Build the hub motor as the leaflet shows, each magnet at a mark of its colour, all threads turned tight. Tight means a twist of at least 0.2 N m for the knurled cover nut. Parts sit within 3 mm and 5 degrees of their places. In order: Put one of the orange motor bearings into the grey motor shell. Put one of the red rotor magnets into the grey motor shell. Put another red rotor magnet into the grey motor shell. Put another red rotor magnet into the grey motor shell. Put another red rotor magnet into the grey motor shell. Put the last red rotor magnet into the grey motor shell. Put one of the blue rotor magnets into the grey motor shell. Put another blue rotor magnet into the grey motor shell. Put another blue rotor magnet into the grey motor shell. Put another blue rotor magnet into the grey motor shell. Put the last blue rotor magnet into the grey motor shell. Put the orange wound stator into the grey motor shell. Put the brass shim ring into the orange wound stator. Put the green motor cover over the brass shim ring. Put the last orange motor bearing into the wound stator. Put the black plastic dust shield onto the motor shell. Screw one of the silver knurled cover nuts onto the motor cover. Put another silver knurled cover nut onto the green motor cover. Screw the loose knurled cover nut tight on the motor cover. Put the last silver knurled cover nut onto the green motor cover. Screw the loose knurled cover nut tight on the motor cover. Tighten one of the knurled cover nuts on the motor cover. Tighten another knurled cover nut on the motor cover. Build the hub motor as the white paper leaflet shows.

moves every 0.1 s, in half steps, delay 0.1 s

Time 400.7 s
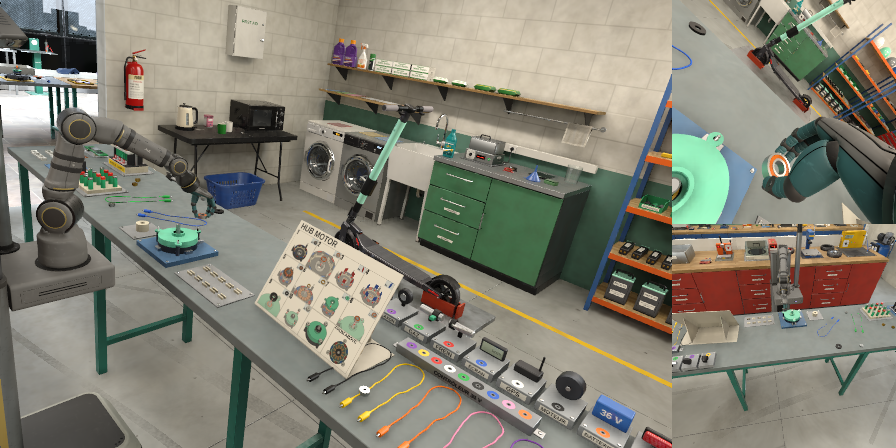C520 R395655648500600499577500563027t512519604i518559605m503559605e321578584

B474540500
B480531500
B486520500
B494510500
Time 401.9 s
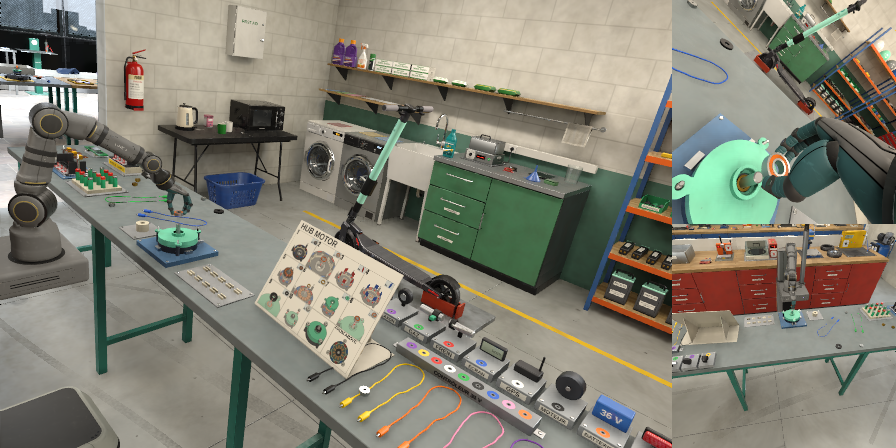C520 R379660651501600501577499563027t513519604i518559605m504559605e306578587

R500546498
R500536500
R502524500
R502516500
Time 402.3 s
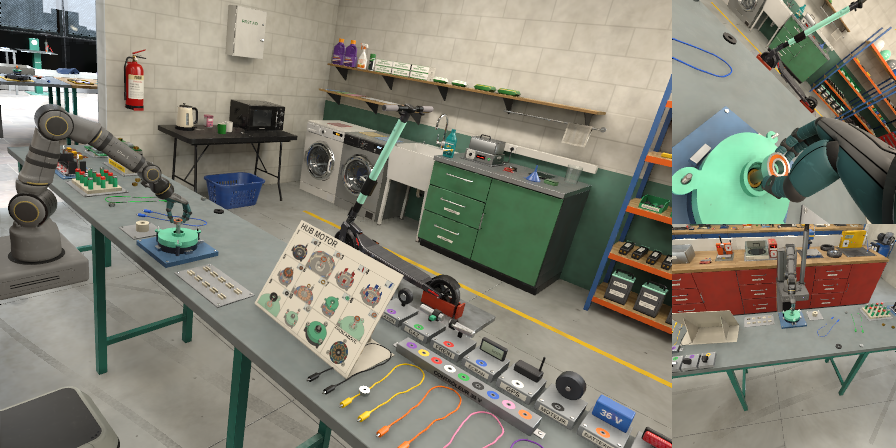C520 R379666650501600501577499563027t513519604i518559605m504559605e309579588

R502512500
R500512500
R500512498
R500514498500500500500
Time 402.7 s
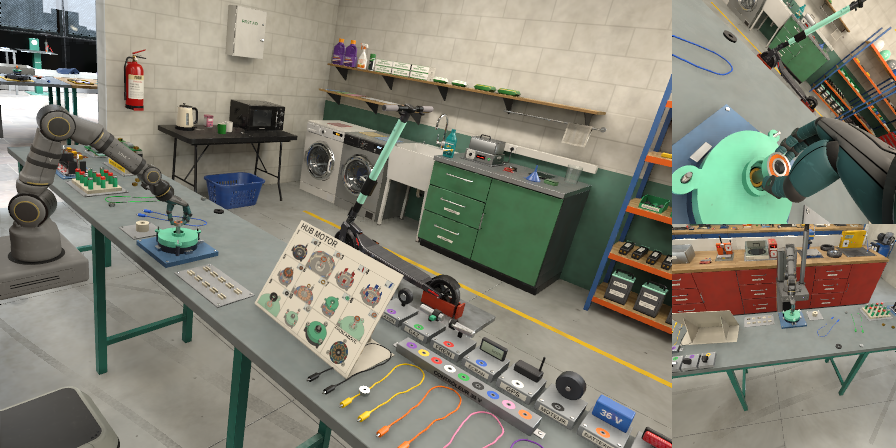C520 R379667650501600501577498563027t513519604i518559605m504559605e310579588

hold
hold
hold
hold
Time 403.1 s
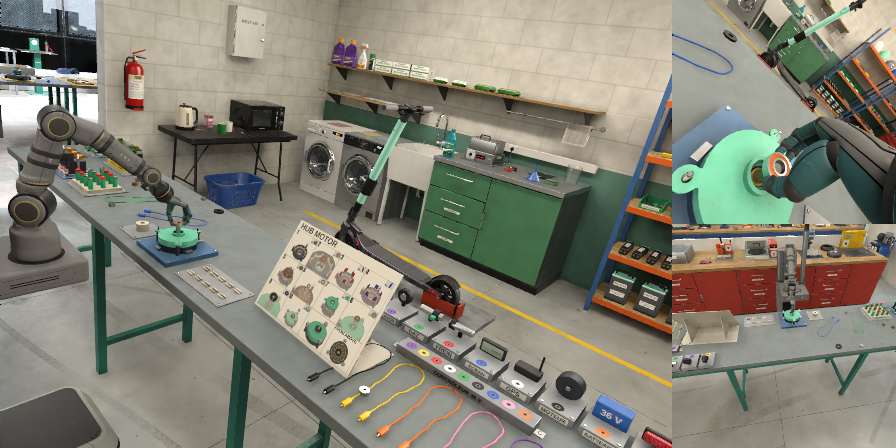C520 R379668650502600502577498563027t513519604i518558605m504559605e310579588

hold
R502500500500500500500
hold
hold
hold
R502500500
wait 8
Rt501514497i499491498m500495498
Rt500502500i500498500m500499500
Rt500499500i500501500m500501500
Rt500499500i500501500m500502500
Rt500499500i500502500m500502500
Rt500498500i500502500m500503500
Rt500496500i500504500m500503500
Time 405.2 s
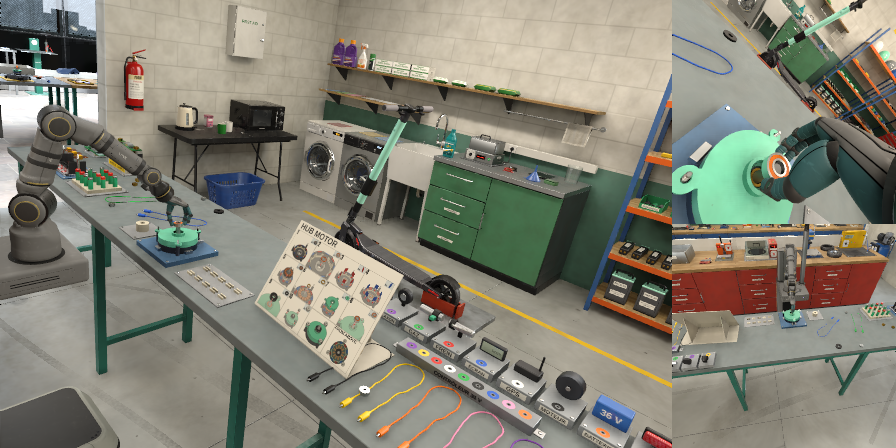C520 R379668650502600502577498563032t513516604i518561606m504561605e310579588

hold
Rt500498500
Rt499500500
R500496500t500501500
R500492500
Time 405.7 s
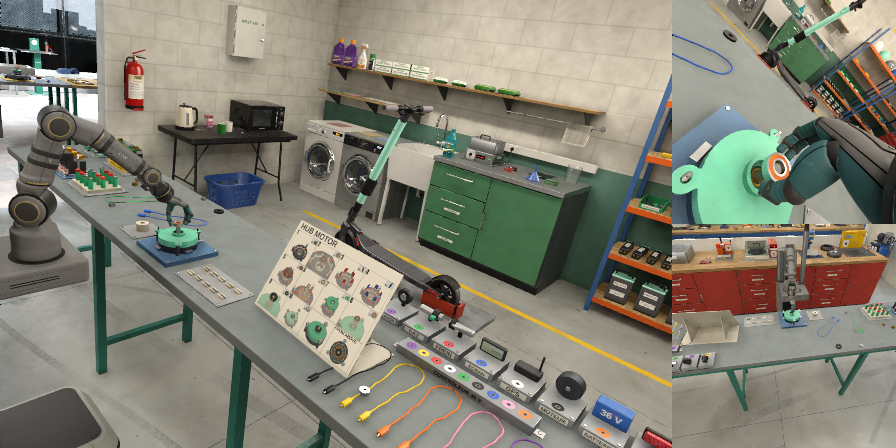C520 R379668650502600502577498563039t513513604i518564606m504564605e310579588

R498484498500500502500
R500476498498500502500
R500474498
R500480500496500502500m500501500
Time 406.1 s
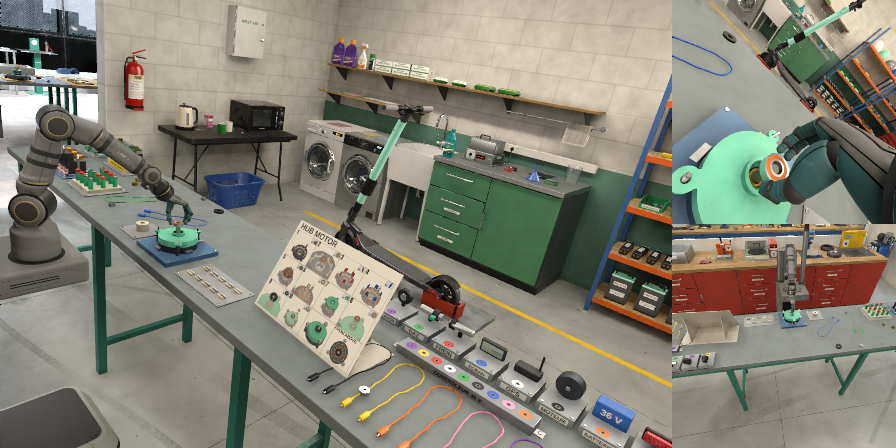C520 R379666650501600501577498563038t513514604i518564606m504564605e308579588

R500488500498500502500
hold
hold
R502500500
